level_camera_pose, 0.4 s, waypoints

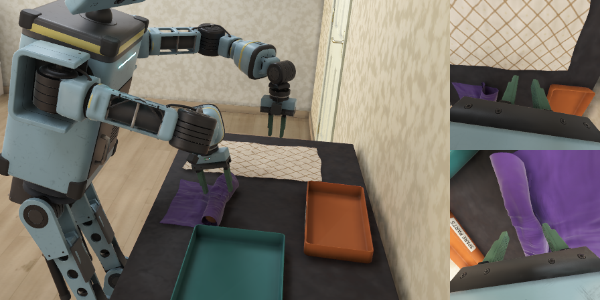R 18 762 1478, 27 96 -8, -92 28 27, 70. L 206 664 1714, 0 100 -1, 96 -1 -27, 28. Base. Camera 827, 2 39 92, 100 -5 0
R505691620527596492408528527070 L552666678500600499596499473028 B500500500

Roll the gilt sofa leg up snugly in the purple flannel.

R505689620513599497405513527070 L551666678500600499596500473028
